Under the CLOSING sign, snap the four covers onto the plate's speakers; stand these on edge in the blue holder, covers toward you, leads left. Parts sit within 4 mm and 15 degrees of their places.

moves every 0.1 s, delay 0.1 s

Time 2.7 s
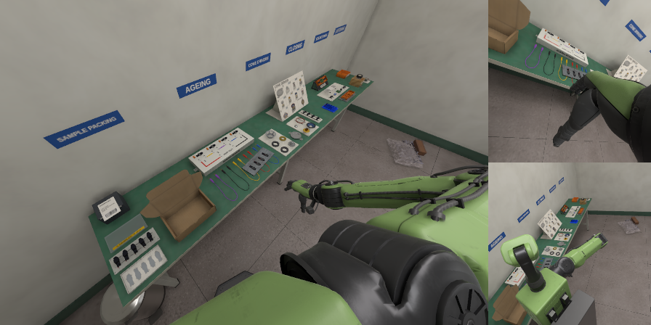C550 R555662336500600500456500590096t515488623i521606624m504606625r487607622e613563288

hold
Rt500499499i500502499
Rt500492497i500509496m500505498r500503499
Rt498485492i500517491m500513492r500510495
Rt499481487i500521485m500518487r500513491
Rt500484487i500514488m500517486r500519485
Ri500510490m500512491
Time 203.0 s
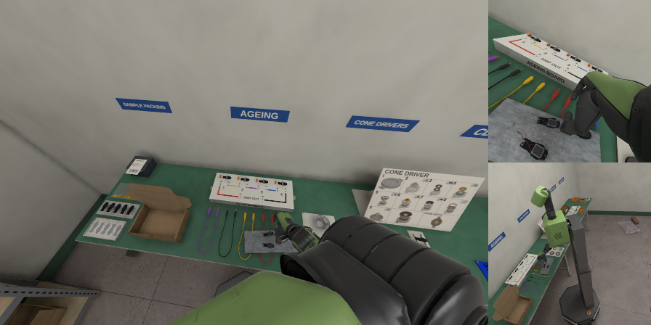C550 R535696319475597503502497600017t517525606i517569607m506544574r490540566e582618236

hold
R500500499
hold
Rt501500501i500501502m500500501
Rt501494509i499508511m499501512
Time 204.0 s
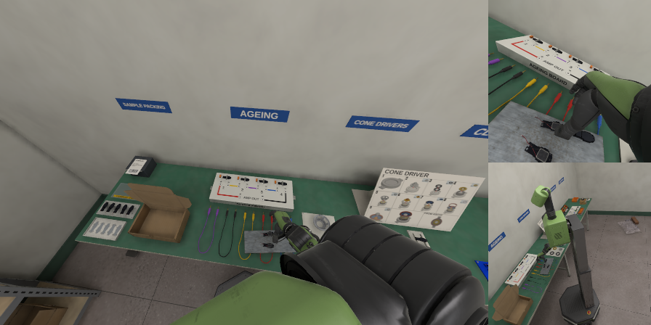C550 R533695319475597503501497600079t517496624i520601625m505580624r490540566e580618236

Rt499497499
hold
Rm500501500
hold
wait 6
R496500501500497497500t500508501i500494501m500496500
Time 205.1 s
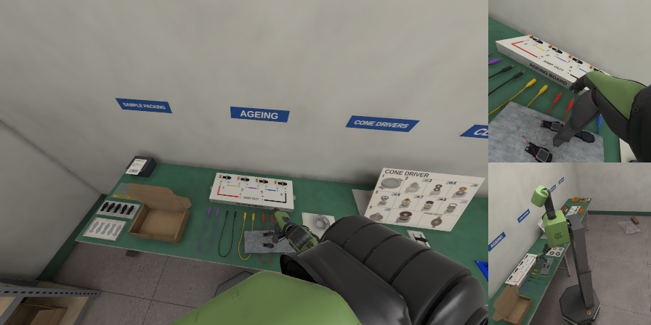C550 R533695319475597503501497600096t515488623i523605624m507606625r490540566e580618236

R491499503501494494500t500517501i500484501m500488500
R487499504501492492500i500485501m500488500
R484499505500490490500t500513500i500488500m500488500
R483500505500489489500t500514500i500488500m500488500
R483500505500488489500t500515500i500488500m500488500
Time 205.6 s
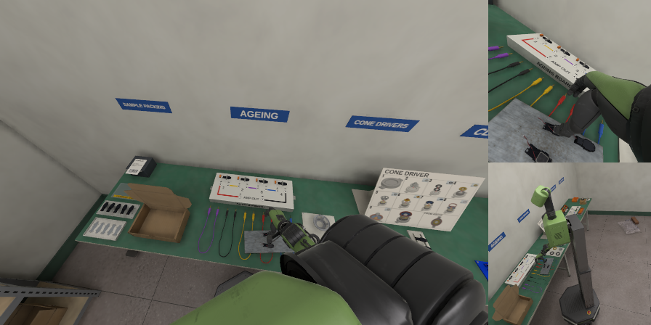C550 R528695321486599502490497599071t515505624i523588625m507593625r490540566e574622236

R483500505500488490500t500513500i500488500m500488500
R482499505500488491500t500510500i500488500m500488500
R482500504499489492500t500508500i500488500m500488500
R484500504499489493500t500508500i500489500m500488500
R487500504500491494500t500508500i500494500m500488500
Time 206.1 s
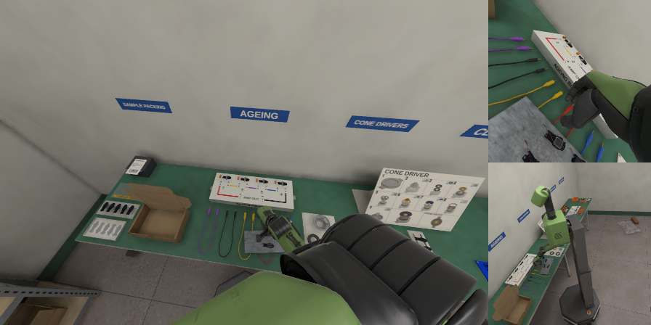C550 R520695323504600500467501595032t515524624i523569626m507573625r490540566e562628239

R490500503500493496500t500503500i500496500m500495500
R494500501t500503500m500496500
Rt500503499i500497499m500498499
R500500499500500500500t501513496i499493498m499493497r500500498
Rt500502499i500499499m500498499r500500501
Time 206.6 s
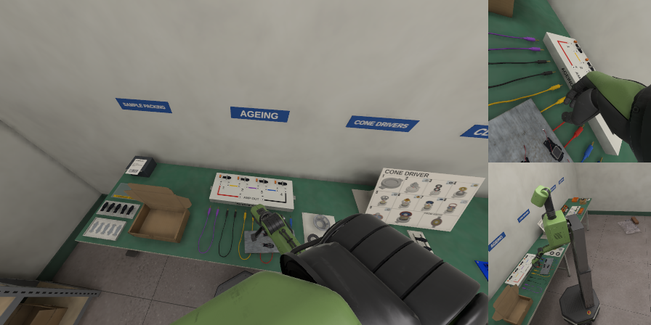C550 R516695325510599500458504591015t515531624i523561625m507562625r490540566e557630241

R500500500t501508498i500497499m500496499r500500499
Rt501512496i499494498m500494498r500500497
Ri499494498r500500497 B500500496
Rt499490503i501506502m500505502r500500502 B500500484
B500500468
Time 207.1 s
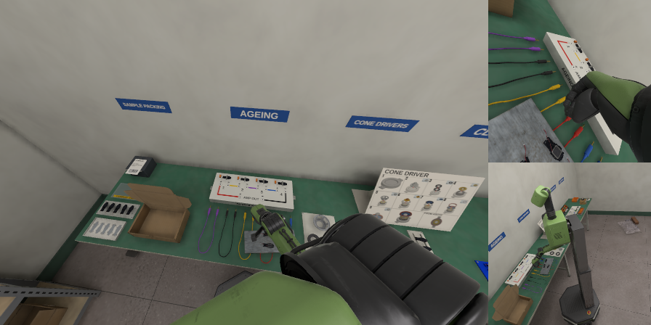C550 R516695325510599500458504591000t516545620i523555623m506554622r490540563e557630241

B500500452
R501500499 B500500441
B500500433
B500500431
R500500500 B500500432
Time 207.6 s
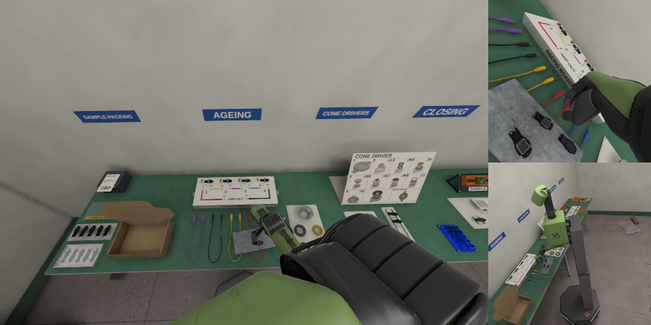C550 R516695324510599500458504591014t515533624i524561625m506561625r490540566e557630241

B500500438
B500500448
B500500462
B500500478
hold
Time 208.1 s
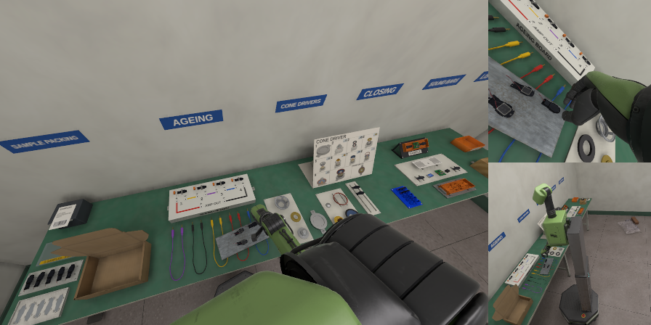C550 R516695324510600500458504591014t515532624i524561625m506561625r490540566e557630241

R498500501
hold
R500499500
hold
hold
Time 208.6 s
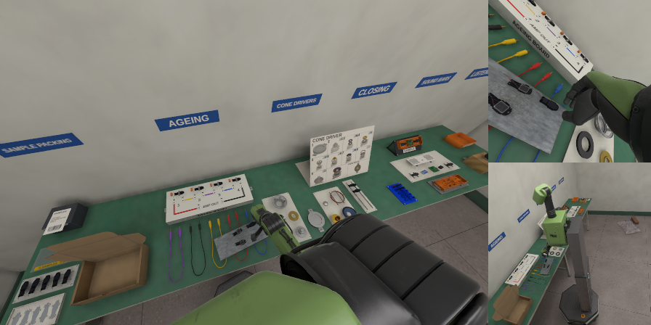C550 R516695325510599500458504591014t515532624i524561625m506561625r490540566e557630241

hold
hold
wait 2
R494506499500501502500t500504500i500495500m500496500
R489513498500502504500
R486516497501502505500t500504500i500494500m500496500
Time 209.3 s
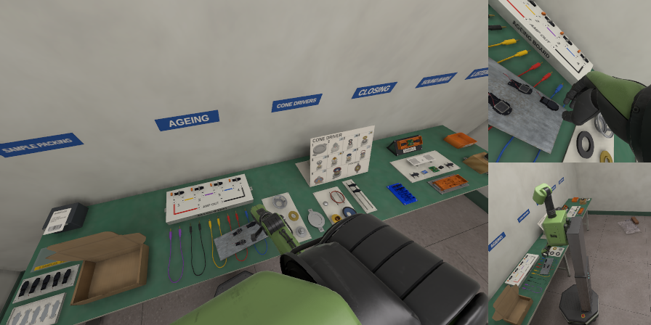C550 R515696324509600500458503591012t515533624i524560626m506560625r490540566e556630241

R487515497501502505500t500503500i500494500m500496500
R492513498t500503500i500494499m500496500
R497510500t500503500i500496499m500495500
R499512500t499503500i500498500m500496500
R500515500t499504500
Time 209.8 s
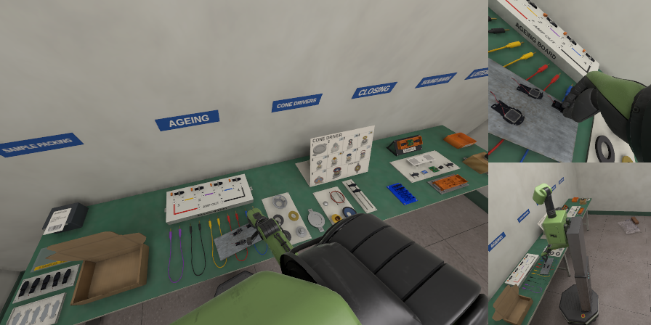C550 R510704323503600501461500592000t516539624i524551625m506553625r490540566e552631240

R502515497499500500500t500503500i500503501m500501501
R503512496t501507498i500501500m500499500
R504504497t502510497i500499500m500496499r500500497
R504496498t502510496i500498499
R502494499t502511496i499497499m499496498r500500497
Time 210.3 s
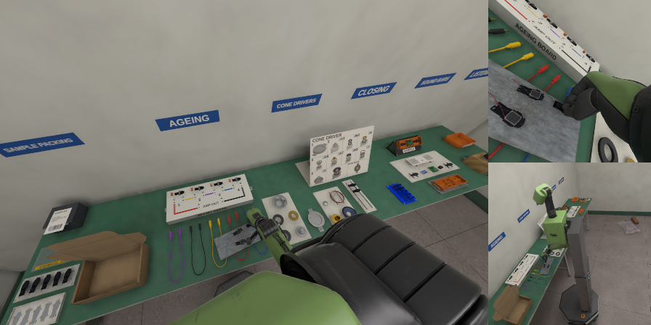C550 R509704324502600502461499592000t514540624i523548624m506549625r490541565e551631241

Rt502512495i499496498m499495497r500500497
Rt502513495i498495498
R500499500500500500500t502513495m500495497r500500497
Rr500501497
hold
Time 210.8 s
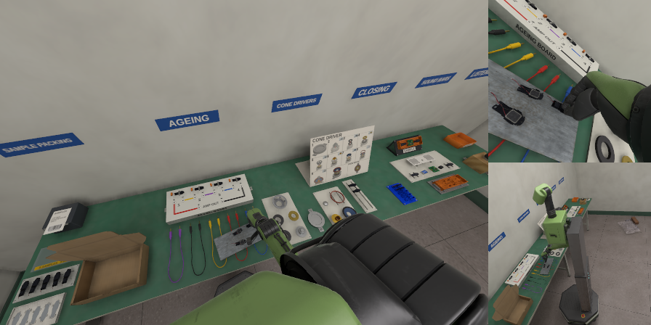C550 R510703323502600501461500592000t515542624i523549625m506549624r490541560e552631240

Rt501510497i499496499m499496499r500501497
R500500501t501503499i500499500m500499500
Rt501502499m500499500r500501500
Rr500500502
Rr500500503
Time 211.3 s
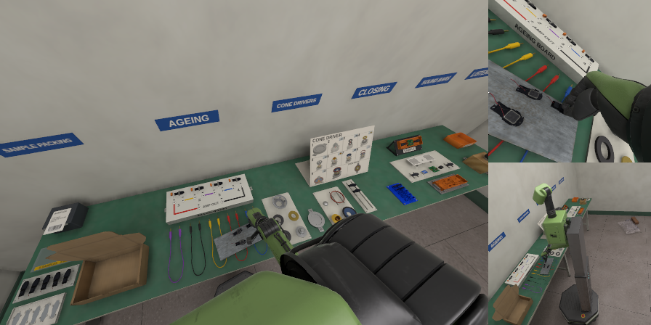C550 R510703324502600501461500592000t515541624i523549625m506549625r490542557e552631240

Rt501504499r500499502
R502498501500499499500t501503500i500501500m500501500r500499502
R505496504501498498500t500496500i501509501m500507500r500499503
R508494506502498497500t500489500i502514500m500515500r500499505
R509494506501498497500t500487500i500513499m500515500r500499505
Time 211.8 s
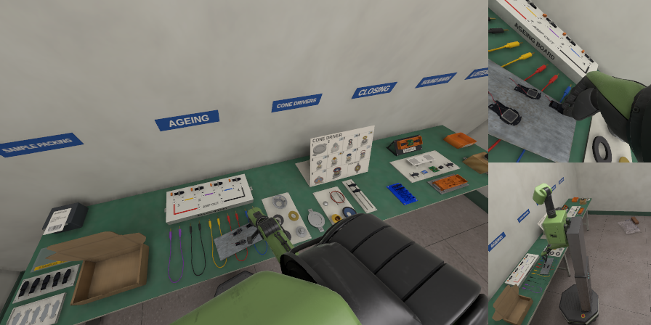C550 R511702325504600502460500592000t515540624i523552625m506552625r490541561e553631241

R507495504501499498500i500510499
R503497503501499499500t500495500i499505500r500500502
R502499501
hold
hold
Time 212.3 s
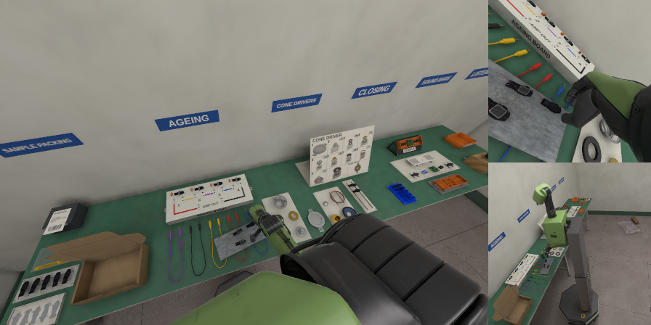C550 R514700327507600504458500591024t515527624i524566625m506566625r490540566e555631242

R500500500
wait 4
R499500499
hold
hold
hold
R493503497497500500500
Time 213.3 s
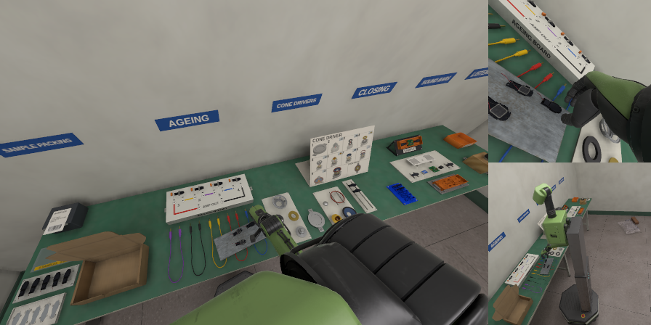C550 R514700326507600504458500591025t515527624i523566625m506566625r490540566e555631241

R486507495494500500500
R485511495494500500500
R489513494496500500500
R497509489500500502500
R506503483503500503500
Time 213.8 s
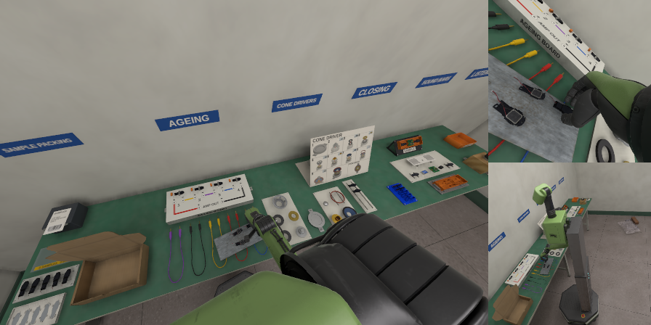C550 R508704323507600496458506590025t515527624i523566625m506566625r490540566e549632242

R511501478504500503500
R512502477504500503500
R511502478504500502500
R511501480503500502500
R510501481503500502500
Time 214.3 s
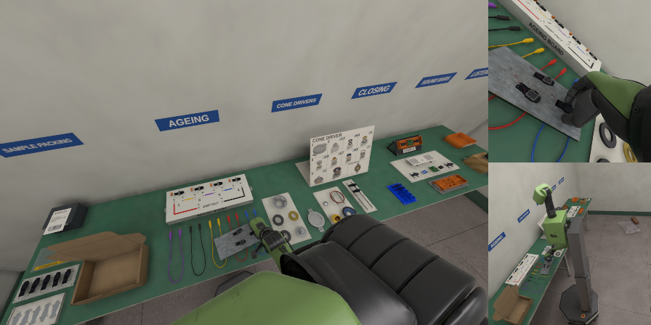C550 R513705313502600504457497590025t515527624i523567625m506567625r490540566e555628232

R508501483503500502500
R506502487504500503500
R504502492505500504500
R503501494506500504500
R503501495506500504500
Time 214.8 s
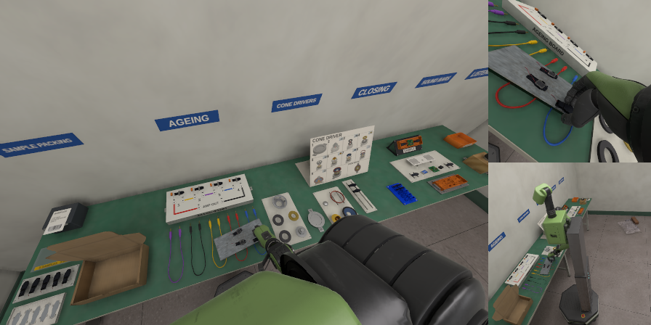C550 R517706306496599512458488590025t515527624i523567625m506567625r490540566e560624224

R503502495505500504500
R502502494505500503500
R503501493504500503500
R503500493503500503500
R503500495506500505500
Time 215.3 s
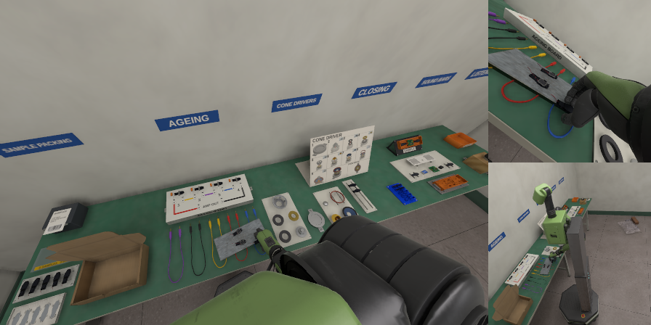C550 R518706303489597520459477588025t515527624i523567625m506567625r490540566e562622221

R503499498510500508500
R502499501
R501499503
R499500506
R498500506
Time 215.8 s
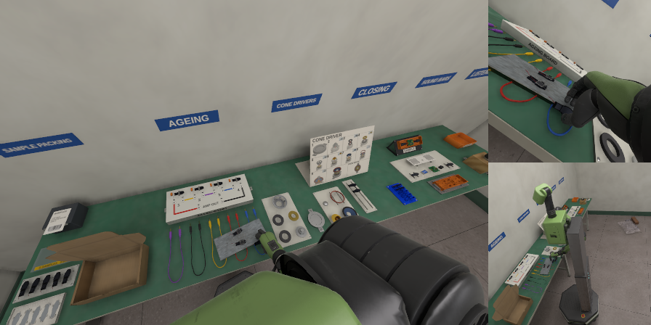C550 R519706303482594529461466586025t515527624i523567625m506567625r490540566e563621221

R498500505
R498500504
hold
R500500500500500500500
R501500497
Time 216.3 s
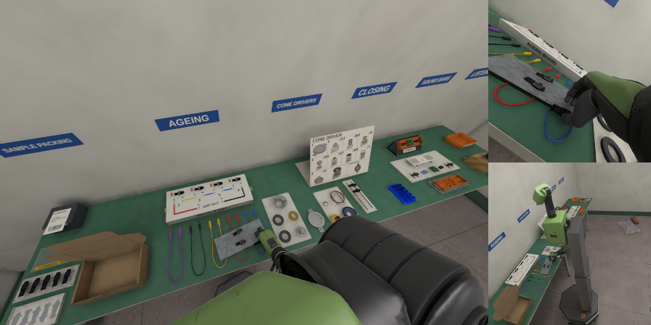C550 R518706306482594529461466586025t515527624i523567625m506567625r490540566e563622222

R501500496
R501500497
hold
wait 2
Rt500505500i500496500m500496500
R501500499
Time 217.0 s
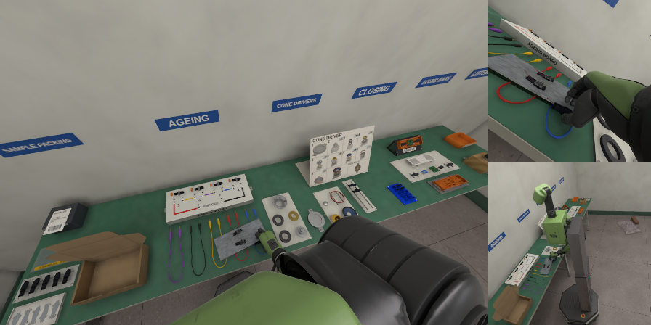C550 R519706304482594529461466586025t515527624i523567625m506567625r490540566e563621221

R502500498t500505500i500496500m500496500
Rt500504500i500496500m500495500
R500500499t500504500i500496500
R500501499t500504500i500496500m500495500
Rt500504500i500496500m500495500
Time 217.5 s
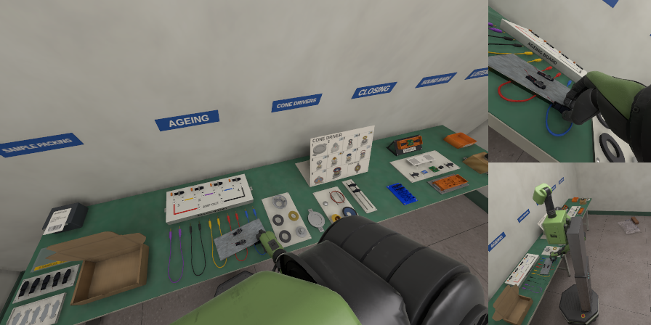C550 R519706304482594529461466586011t515534624i523560625m506560625r490540566e564621221

Rt500504500i500496500m500495500
Rt500499500i500495500m500495500
Rt500501500i500499500m500499500
Rt501507498i500499499m500498498r500500499
R500500499t501508498i499499499r500500497
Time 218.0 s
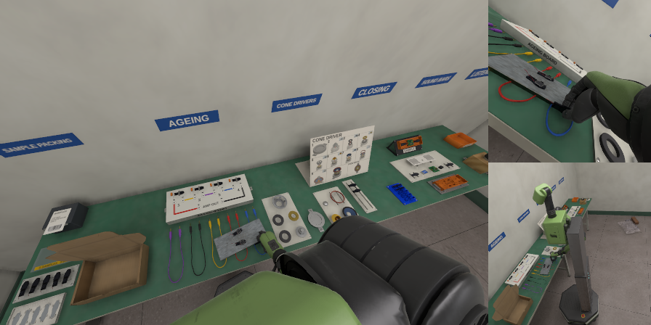C550 R519706304482594530461466586005t515535625i524555626m506555626r490540566e564621221

R500495499499500500500t501507498i499497499m500497499
R501488500498500500500t500506498r500500497
R502481501497500499500i500497499r500500497
R504476504497500499500r500500497
R512473511496500498500r500501498
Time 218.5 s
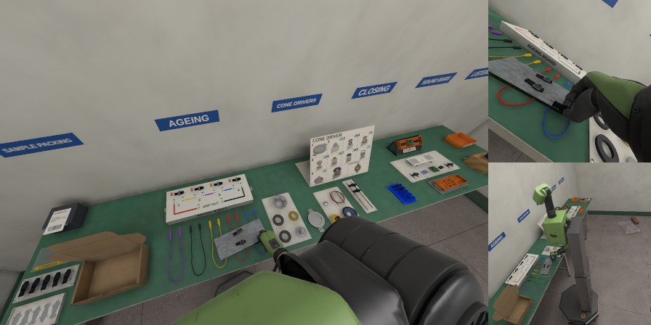C550 R520701303483595527461468587003t515537624i523555625m507555625r490540562e566619219

R520473519494500497500r500501498
R527479527494500494500r500501499
R531488530496500492500r500501499
R527493527498500493500
R520495521499500494500m499497498
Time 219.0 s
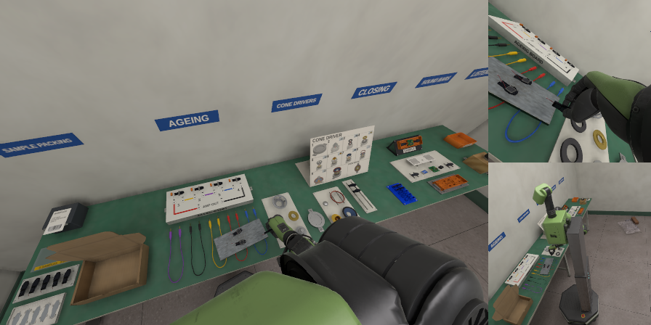C550 R531690314491598518459480589003t515537624i524555625m507555626r490542559e583614230

R510497512500500496500
R503499505500500498500
hold
hold
Rm500498499
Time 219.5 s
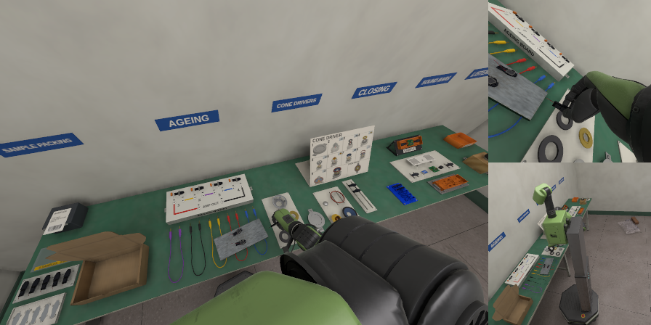C550 R537688319497599517457483589003t515537624i524555625m506555625r490542559e588612236

hold
hold
R500500500m500497499
B500500502
B500500507
B500500514
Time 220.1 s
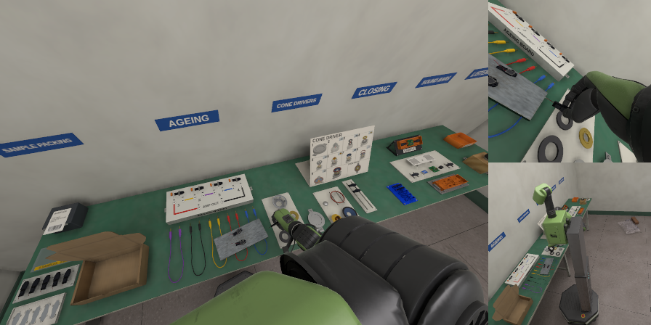C550 R537688319497599517457483589003t515537624i524555625m506555625r490542559e588612236

B500500522
B500500530
R499500500 B500500537
B500500544
B500500550
